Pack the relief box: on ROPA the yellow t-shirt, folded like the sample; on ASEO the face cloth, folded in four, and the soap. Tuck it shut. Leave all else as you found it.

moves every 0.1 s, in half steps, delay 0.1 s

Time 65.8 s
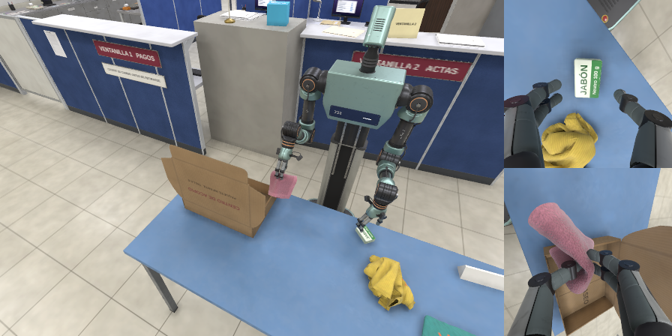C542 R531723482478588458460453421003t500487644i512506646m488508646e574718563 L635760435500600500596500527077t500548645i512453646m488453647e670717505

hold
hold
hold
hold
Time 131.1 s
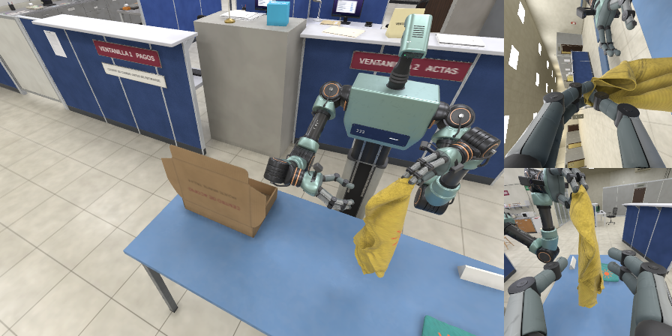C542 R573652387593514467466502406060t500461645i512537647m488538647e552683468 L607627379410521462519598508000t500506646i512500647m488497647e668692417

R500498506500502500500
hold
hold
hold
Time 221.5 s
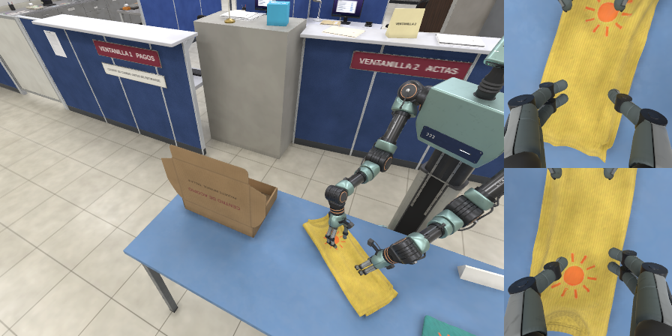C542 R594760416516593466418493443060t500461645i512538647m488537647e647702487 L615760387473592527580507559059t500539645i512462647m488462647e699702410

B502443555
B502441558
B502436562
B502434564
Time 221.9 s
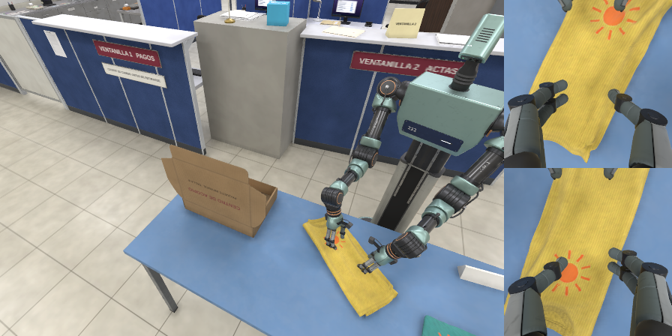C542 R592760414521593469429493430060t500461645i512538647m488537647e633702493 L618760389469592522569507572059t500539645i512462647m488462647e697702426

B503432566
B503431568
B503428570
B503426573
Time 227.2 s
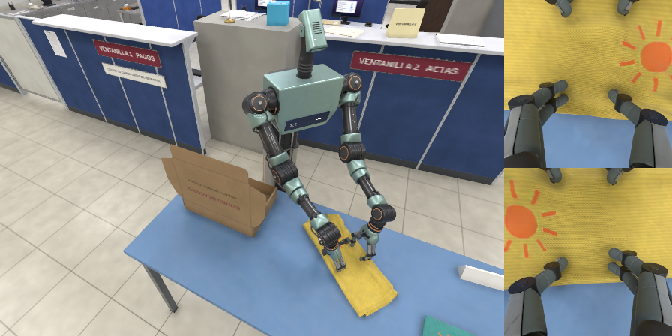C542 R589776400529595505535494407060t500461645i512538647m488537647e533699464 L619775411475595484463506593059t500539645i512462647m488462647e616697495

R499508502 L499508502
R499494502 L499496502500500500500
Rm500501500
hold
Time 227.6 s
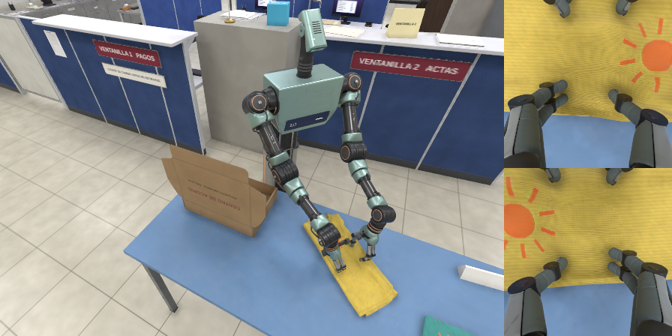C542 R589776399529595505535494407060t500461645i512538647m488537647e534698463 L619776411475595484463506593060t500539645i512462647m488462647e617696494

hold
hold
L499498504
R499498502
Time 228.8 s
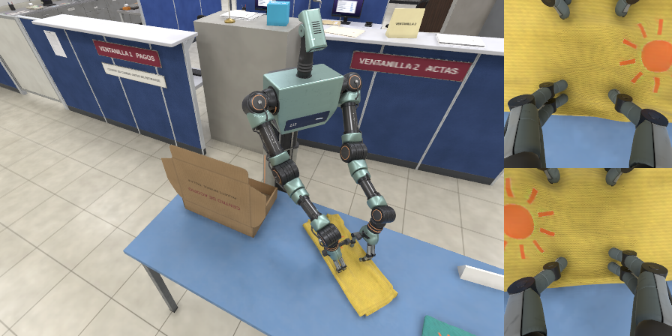C542 R589777399529595505535494407061t500460645i512538647m488538646e534697462 L619776411475595484463506593060t500539645i512462647m488462647e617696494

Rt500501500
hold
Rt500501501
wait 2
Rt500505500i500495500m500495500 Lt500495500i500505500m500505500
hold
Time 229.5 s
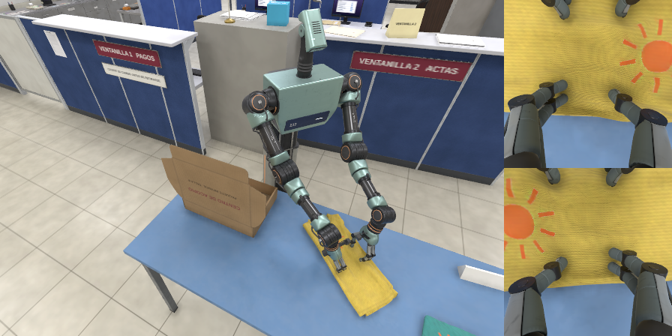C542 R589777399529595505535494407060t500461646i512538647m488538646e534697462 L618776411475596485463505593060t500539646i512462647m488462647e617695493

Rt500505500i500495500 Lt500495500i500505500m500505500
Rt500505500i500495500m500495500 Lt500495500i500505500m500505500
Rt500505500i500495500m500495500 Lt500495500i500505500m500505500
R499506504498500499500t500505500i500495500m500495500 Lt500495500i500505500m500505500
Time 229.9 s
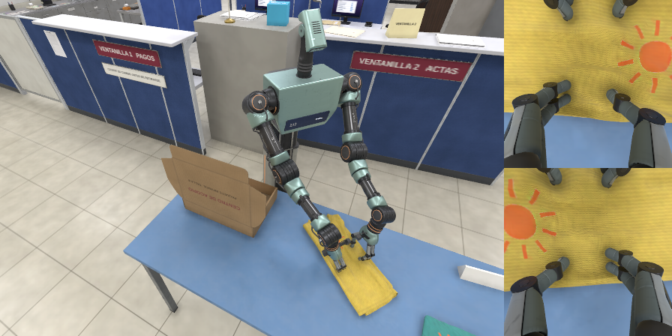C542 R590777399529595505535494407052t500464646i512532647m488534646e534697462 L618776411475595485463505593051t500536646i512468647m488467647e617695494

Rt500505500i500495500m500495500 L499506502496500499500t500495500i500505500m500505500
Rt500505500i500495500m500495500 Lt500495500i500505500m500505500
R499506504498500499500t500505500i500494500m500495500 Lt500495500i500505500m500505500
Rt500505500i500495500m500495500 L501506503498498499500t500495500i500505500m500505500
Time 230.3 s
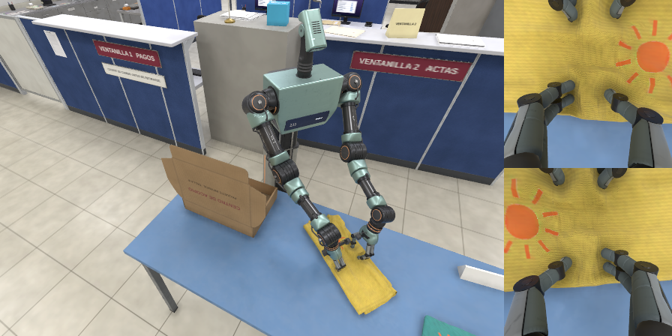C542 R590777400530595504535493407043t500468646i512526647m488530647e534698463 L618776411475595484463506593042t500532645i512474647m488472647e617696494

R499508502t500505500i500495500m500495500 Lt500495500i500505500m500505500
R499508502497500501500t500505500i500495500m500495500 Lt500495500i500505500m500505500
Rt500505500i500494500m500495500 L499506502496500499500t500495500i500505500m500506500
Rt500505500i500494500m500495500 Lt500495500i500505500m500506500
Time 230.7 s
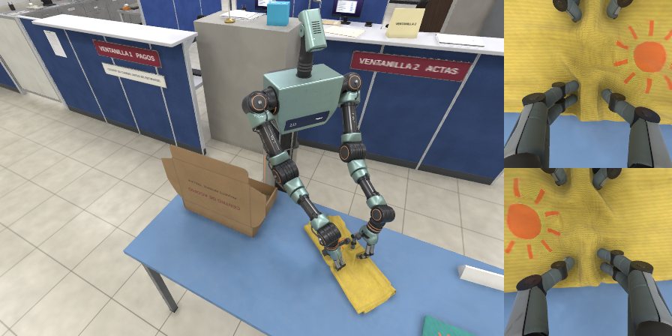C542 R590777399530595503535492407034t500472646i512520647m488525647e534698463 L618776411475595483463507593033t500528645i512479647m488477647e617697495

R497508503498500499500t500505500i500494500m500495500 Lt500495500i500505500m500506500
Rt500505500i500494500m500495500 Lt500495500i500505500m500506500
Rt500505500i500494500m500495500 Lt500495500i500505500m500506500
R497508503498502499500t500505500i500494500m500495500 L499508502499500497500i500505500m500506499
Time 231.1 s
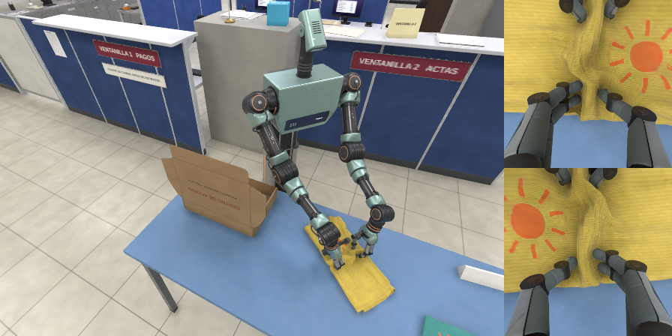C542 R590777400530595503535491407024t500477646i512514647m488522647e534699464 L618776411475595482463508593023t500524645i512485647m488483647e616697496

Rt500505500i500494500m500494500 Lt500496500i500506500m500507499
Rt500505500i500494500m500494500 L500506504498498499500t500496500i500506499
Rt500505500i500493499m500494500 Li500506500m500506500
R499508504t500505500i500493499m500494500 L501508503498500499500t500495500i500506500m500505500
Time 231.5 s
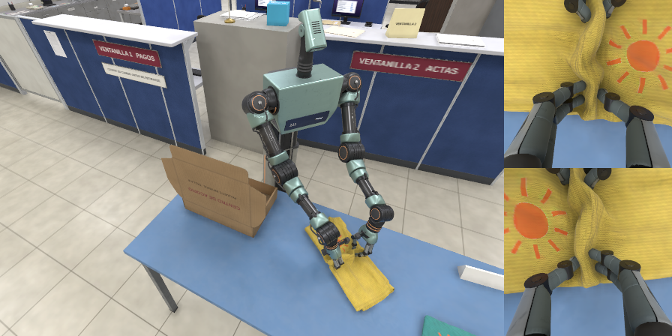C542 R590777399531595501534490407014t500482646i512508647m488517647e533700465 L618776411476595481462509592014t500521645i512490647m488489647e616698496

Rt500505500i500493499m500494500 Lt500501500i500506500m500506500
Rt500506500m500494500 L499506502t500501500i500507499m500506499
Rt500501499m500494499 Li500508499m500507499
Rt500502499i500497498m500498499 Lm500506499
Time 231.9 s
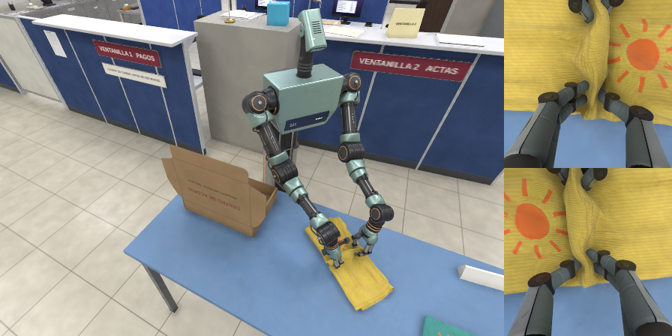C542 R590776399531595501534490407008t500484646i512505648m488513647e533700465 L618776410476595480463510592010t500521645i512495648m488493647e616698496

R498508506t500515493i500487493m500489495 Lm500506500
Rt500527487i500478488m500480491 Lt500493498i500507496m500505497
Rt500533481i500473484m500475487 L498508506t500480492i500516491m500514492
Rm500478489 Lt500469485i500524485m500522486
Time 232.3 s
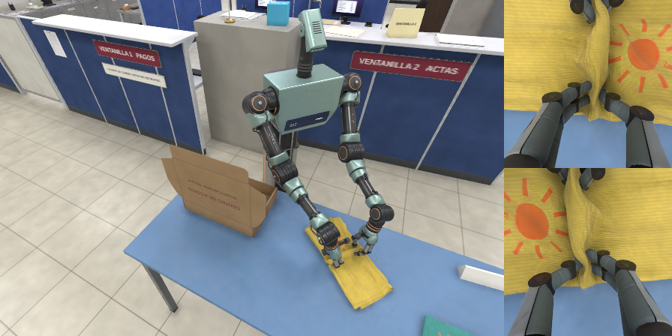C542 R590777399531595501534490407003t500486645i512504647m488508645e533700465 L618776410476595481463509592006t500521645i512498647m488497646e616698496

Lt500469484i500525485m500522487
hold
hold
Li500525484
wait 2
R497490503 L500490504
R497474503501498498500 L500476504501500503500
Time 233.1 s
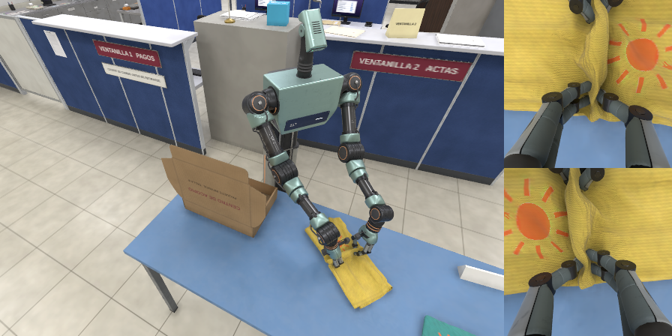C542 R590777399531595502534490406002t500487645i512504647m488507645e533700465 L618776411476595481463509592002t500518644i512498647m488498645e616698497

R499464504501498496500 L500464504499500504500
R499460504 L500460504499500504500
R498460506503500497500 L500460504
R499460504 L499460502500500504500
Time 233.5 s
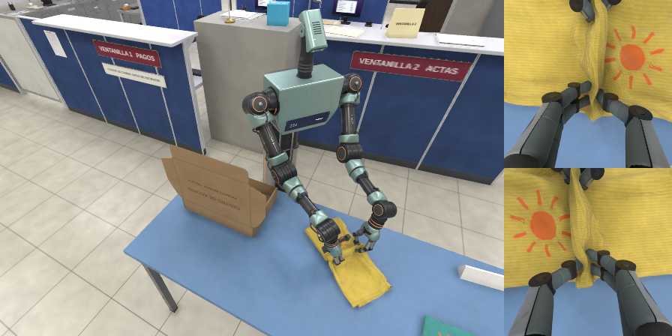C542 R589770400532595503535491407001t500487645i512504647m488506645e533702467 L618769411474594480462509592002t500518644i512498647m488498645e615700499

R497462501503500497500 L499462502
R498462499 L501462503499500504500
R497462501501500496500 L500462504
R499460502501498496500 L500462504500502504500
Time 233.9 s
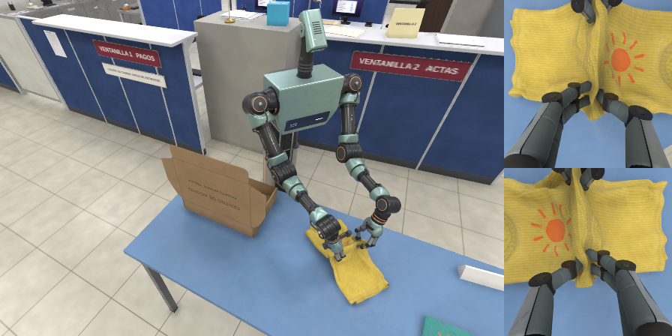C542 R589762400534594505535492407001t500487645i512504647m488506645e532702468 L619762411471594480462508592002t500518644i512498647m488498645e614701500

R499460504503498497500 L499460502
R499462502 L502462501501500503500
R497462501503500499500 L500462500500500504500
R499462502503500497500 L499462502
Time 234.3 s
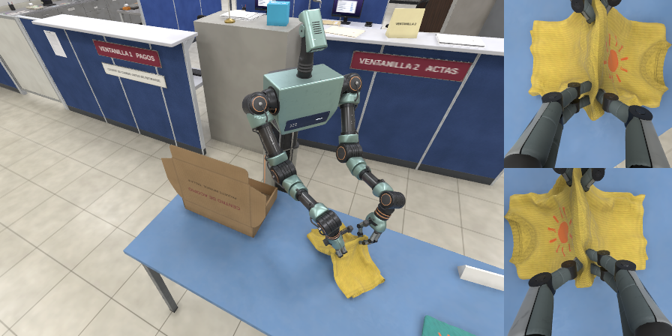C542 R589754400536593506535493407001t500487645i512504647m488506645e532702468 L619754411469593481462507592002t500518644i512498647m488498645e615701499

R499460502 L500462504
R499460502 L499462504499500502500
R499462502 L499462502
R499460502501500498500 L500460500
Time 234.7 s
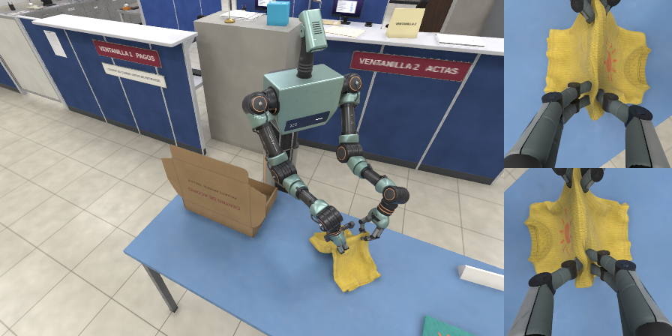C542 R589746400537593508535494407001t500487645i512504647m488506645e532701467 L619746411467592480462506592002t500518644i512498647m488498645e615700499

R499462502 L499460502
R497462501 L499462502499500502500
R499462502501500498500 L499462502
R499460502 L501462503
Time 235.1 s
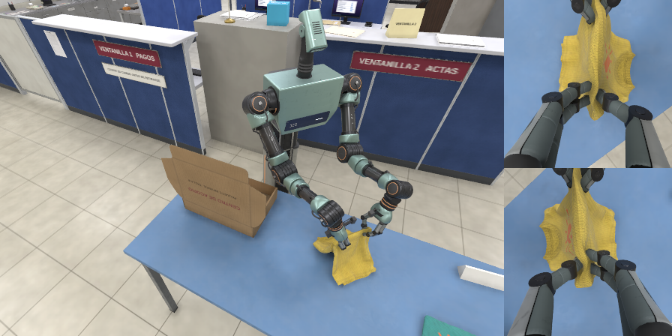C542 R589738400538592508535494407001t500487645i512504647m488506645e533700466 L619738411467592480462506592002t500518644i512498647m488498645e615700498

R499462502 L499462502
R499460502 L499460502499502502500
R499462504501500498500 L499460502
R499460502 L499460502499500502500
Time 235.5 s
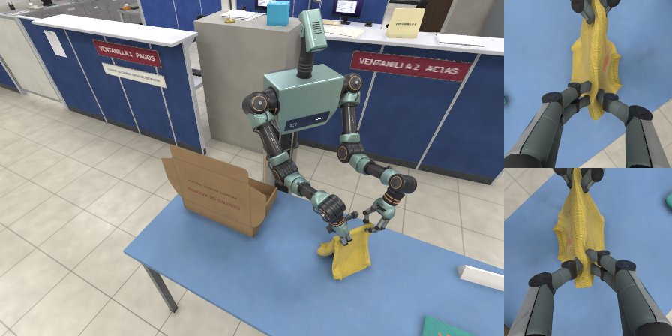C542 R589730400539592508535494407001t500487645i512504647m488506645e534699464 L619730411466592480463506593002t500518644i512498647m488498645e615698496

R499462502 L499462502
R499460502 L499462502
R499462502501498498500 L499462502499500502500
R499464502 L499464502
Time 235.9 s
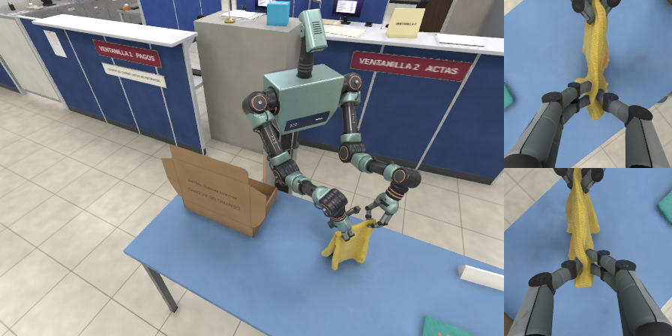C542 R589722400539592509535494407001t500487645i512504647m488506645e535697463 L619722411465592480462506592002t500518644i512498647m488498645e616696494

R499476502 L499476502
L499490504
hold
hold
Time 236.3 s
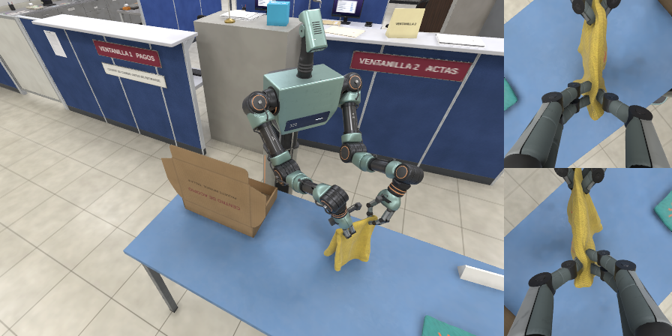C542 R589718399540591509536494407001t500487645i512504647m488506645e535696461 L619718411465591480462506592002t500518644i512498647m488498645e616695493

hold
hold
hold
hold
